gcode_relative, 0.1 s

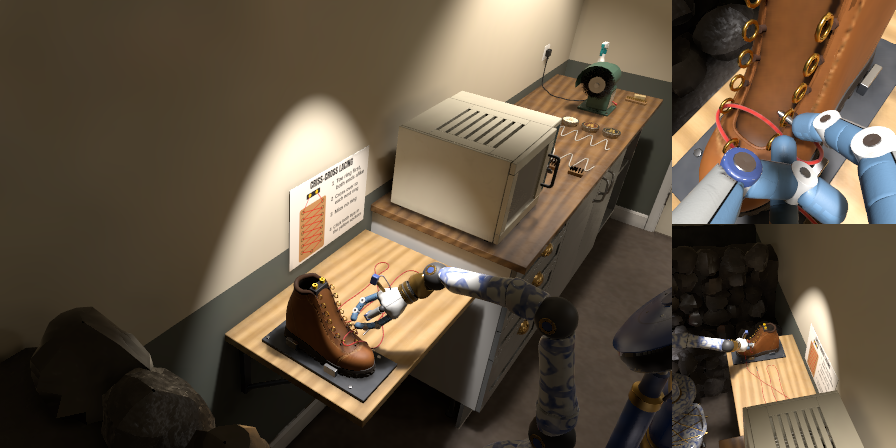R 611 7 932, 65 45 -61, 16 -87 -47, 19, tips 0 28 103, 13 8 146, -7 4 146. Base. Camera 121 1125 2038, 38 -75 -54, -87 -48 5

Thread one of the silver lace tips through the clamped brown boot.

G91 G1 X0.3 Y-4.6 Z-0.5 A-3.5 B1.2 C-1.4 S18.7
M100 (thumb) 0.0 -0.1 -1.5
